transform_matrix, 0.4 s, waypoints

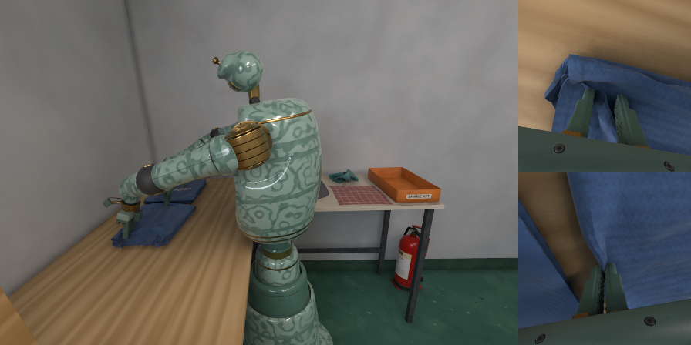R 562 -233 841, 25 1 -97, -5 100 0, 5. L 613 26 824, 28 2 -96, 6 -100 -1, 26. Base. Camera -29 863 1357, 10 -95 -31, -100 -9 -4
right matrix: -0.968 -0.051 0.245 0.562 -0.050 0.999 0.013 -0.233 -0.245 0.000 -0.969 0.841; gripper: 0.005
left matrix: 0.960 0.058 0.276 0.613 0.054 -0.998 0.023 0.026 0.277 -0.008 -0.961 0.824; gripper: 0.026
base: 0.000 0.000 0.000

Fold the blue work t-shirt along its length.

right matrix: -0.968 -0.050 0.246 0.562 -0.049 0.999 0.010 -0.233 -0.246 -0.002 -0.969 0.841; gripper: 0.000
left matrix: 0.959 0.059 0.276 0.612 0.054 -0.998 0.024 0.030 0.277 -0.008 -0.961 0.824; gripper: 0.016
